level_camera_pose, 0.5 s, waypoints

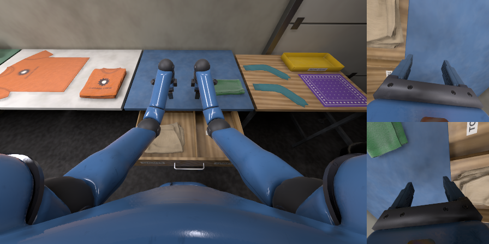R 93 579 611, 0 97 24, -6 24 -97, 75. L -83 578 611, 0 97 24, -5 -24 97, 75. Base. Head 0 57. Camera 1485, 0 84 54, 100 0 0
R523645403500597524494524403075 L479645403500597524495476597075 B500500500 E500500

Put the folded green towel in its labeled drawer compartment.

R523645403500597524494524403074 L479645403500597525495475597075 B502352500 E501500
